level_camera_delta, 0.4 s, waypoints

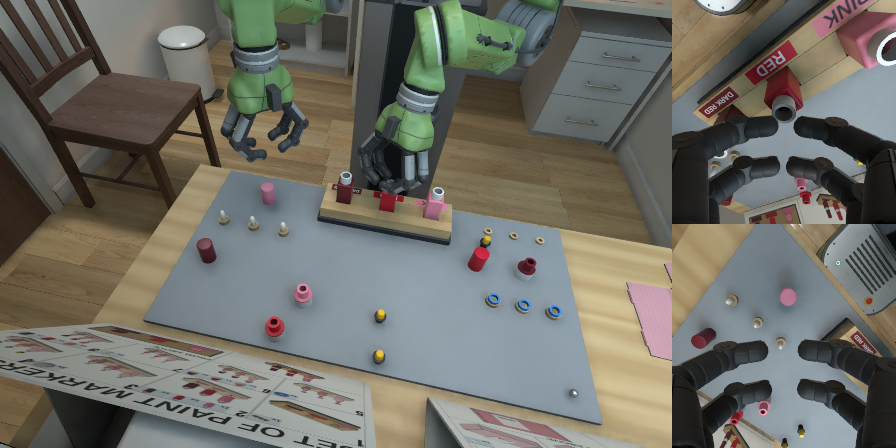R -96 412 518, 0 100 0, 83 0 55, 22, tips 19 -19 131, 18 19 131, -18 18 131, -18 -18 130. L 106 470 502, -19 97 -17, 66 -1 -75, 11, tips 19 15 130, 18 -12 131, -18 -10 129, -18 10 130. Base. Camera 1326, 3 76 65, 100 -4 0

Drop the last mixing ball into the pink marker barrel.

R500500500t500500500i500500500m500500500r500500499 L594510381495457504510t500504500i500494500m500492501r500509501 B500500500
